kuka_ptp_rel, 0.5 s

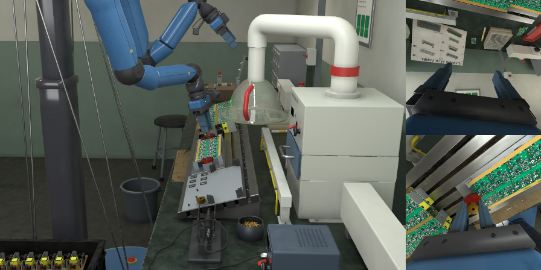R joints -53 15 74 -12 -80 -102, 403 138 112, 26 -1 -97, -38 -92 -10, 26. L joints 14 6 139 0 -103 -14, 502 323 428, 64 16 -75, -6 98 16, 94. Torso joints 803. Base. Camera 452 -1659 608, -3 96 -28, 100 4 0

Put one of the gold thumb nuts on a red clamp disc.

R: PTP_REL {A1 0.49, A2 0.55, A3 -2.70, A4 0.06, A5 2.30, A6 -0.51}
R: GRIP(0.0)
